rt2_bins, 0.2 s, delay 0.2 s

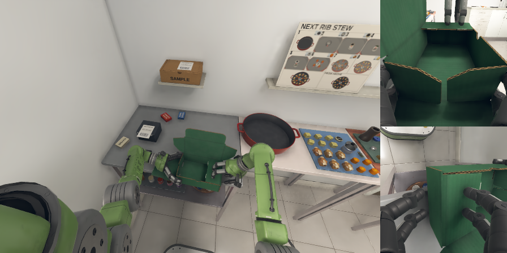R 457 -74 69, 1 45 -89, 2 89 45, 57, tips 18 -35 147, 18 38 147, -18 38 147, -18 -35 147. L 487 119 30, -1 -97 -26, -100 1 -1, 126, tips 19 78 141, 18 -77 144, -18 -74 145, -18 78 143. Base. Camera 112 15 753, 68 12 -72, 18 -98 0

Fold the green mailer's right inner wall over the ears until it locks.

0 128 128 128 127 128 128 144 128 128 128 128 127 128 128 127 128 128 128 128 128 128 128 128 128 128 5 128 128 128 128 128 128 128 128 128 128 128 128 128 128 128
